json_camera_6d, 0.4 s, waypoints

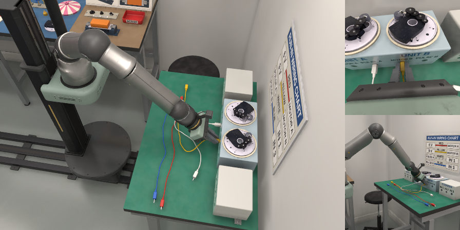R 171 97 1178, 69 53 50, -17 78 -60, 12. Camera 1042, 0 -61 -79
{"arm": {"position": [0.171, 0.097, 1.178], "rotation": [0.709, -0.329, -0.624, -0.167, 0.781, -0.602], "gripper": 0.012}}

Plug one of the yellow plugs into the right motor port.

{"arm": {"position": [0.171, 0.096, 1.178], "rotation": [0.709, -0.329, -0.623, -0.165, 0.782, -0.601], "gripper": 0.027}}
